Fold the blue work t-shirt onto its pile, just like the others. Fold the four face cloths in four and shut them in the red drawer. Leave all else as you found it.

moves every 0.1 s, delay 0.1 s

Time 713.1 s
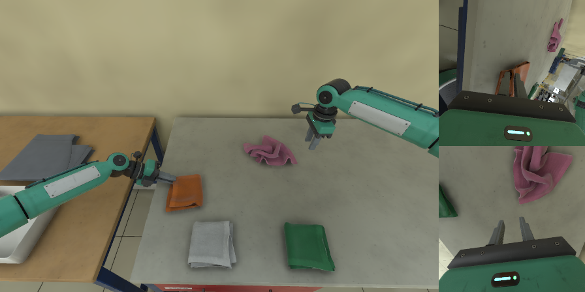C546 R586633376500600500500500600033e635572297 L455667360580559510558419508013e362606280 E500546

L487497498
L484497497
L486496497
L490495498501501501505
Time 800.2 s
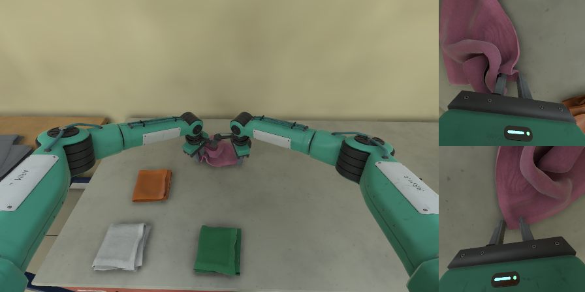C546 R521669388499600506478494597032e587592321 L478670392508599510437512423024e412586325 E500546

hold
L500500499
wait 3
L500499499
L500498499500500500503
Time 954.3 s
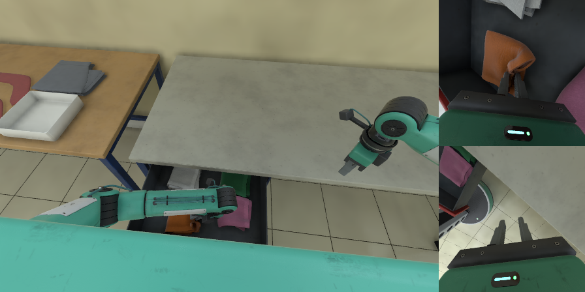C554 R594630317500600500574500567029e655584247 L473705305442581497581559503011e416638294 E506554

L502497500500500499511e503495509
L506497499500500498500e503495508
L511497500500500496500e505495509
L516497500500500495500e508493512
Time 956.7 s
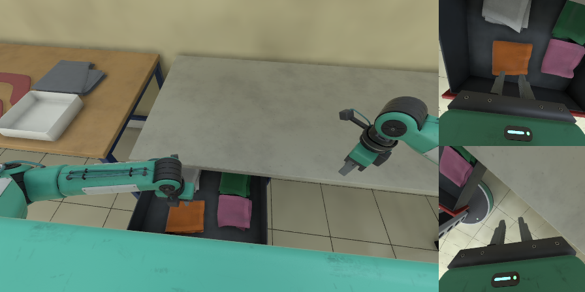C554 R595630317500600500574500567029e656584247 L465671308500600501599500489031e374610296 E506554

hold
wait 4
L500500499
hold
L500500499
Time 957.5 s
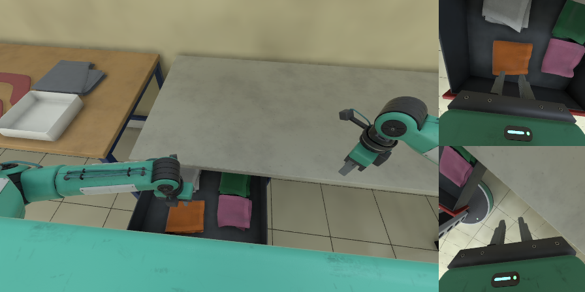C554 R594630317500600500574500567029e655584247 L465672308501600500599499489031e373610295 E506554

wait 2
L505509498500499503500
L511519498500499506500
L515524497500499507500
L514523498501498507500
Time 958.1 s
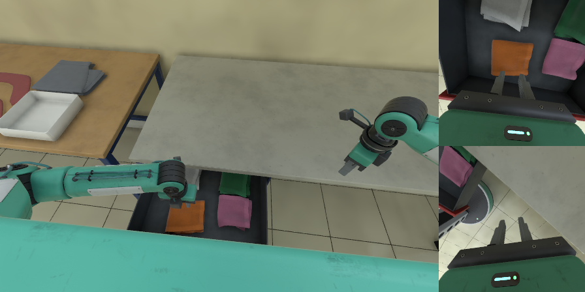C554 R595630317500600500574500567029e655584247 L468676308496600500599504489031e378613297 E506554

L513522497501498506500
L512522497501498506500
L513523497500499506500
L514523498500499506500
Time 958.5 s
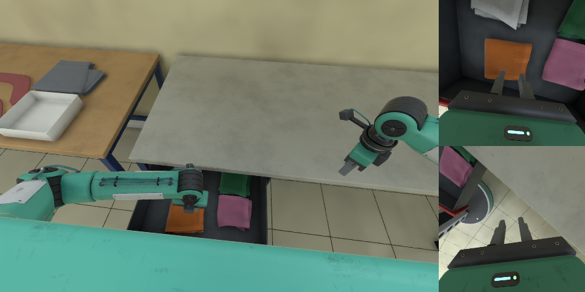C554 R594630317500600500574500567029e655584247 L473685307487599501599513492031e388621299 E506554

L515522498501498505500e527513505
L514522497501498505500
L511521497500499505500
L507519498500499505500
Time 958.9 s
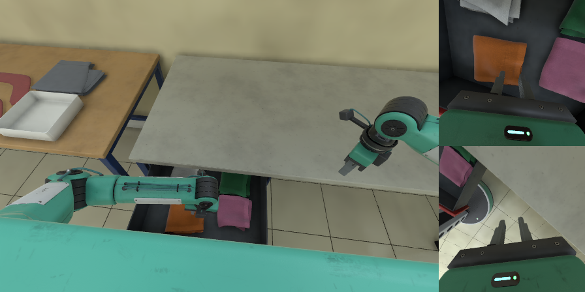C554 R594630317500600500574500567029e655584247 L480696306478597501597522495031e402628300 E506554

L503516499
L500513499
L499512499500500500500
L499511499
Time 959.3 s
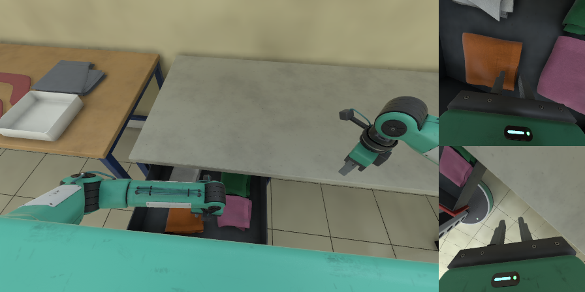C554 R594630317500600500574500567029e655584247 L481702306474597501596526495031e405630299 E506554

L498510499
L497508499
hold
hold
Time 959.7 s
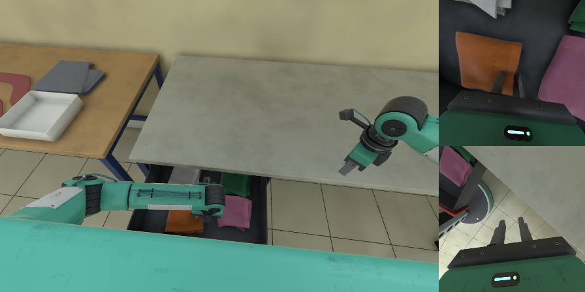C554 R594630317500600500574500567029e655584247 L480707306474596501596526495031e405632298 E506554

L499499500
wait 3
L499501499
L498503499
L498504499
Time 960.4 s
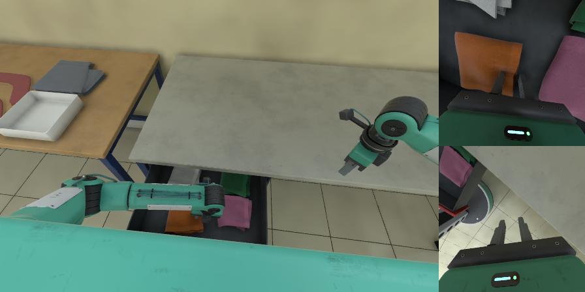C554 R594630317500600500574500567029e655584247 L480707306474597501596526495031e405632298 E506554

L498503500
L499503500
hold
hold
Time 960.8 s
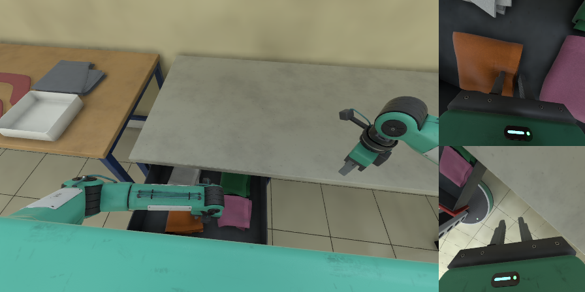C554 R594630317500600500574500567029e655584247 L480708306474597501596526495031e405632298 E506554

hold
L498502499500500500496
hold
L497501499500500500494
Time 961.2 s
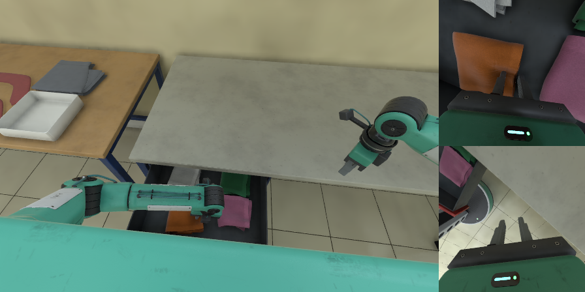C554 R594630317500600500574500567029e655584247 L480709306474597501596526495027e405632298 E506554

L496501500
L496501500500500500495
L495501500
L494501499501500500493
